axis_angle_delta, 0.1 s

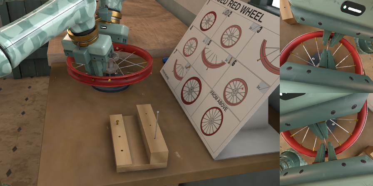R 541 130 75, 3 34 -94, 100 -7 0, 10. L 543 167 79, -3 -41 -91, -100 7 0, 0. Base. Camera 806 -490 406, -19 84 -50, 97 24 3

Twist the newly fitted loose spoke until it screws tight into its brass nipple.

right position: 0.0 0.0 0.0; gripper: 0.0
left position: 0.0 -0.1 0.0; gripper: 0.0
base: 0.0 0.0 0.0
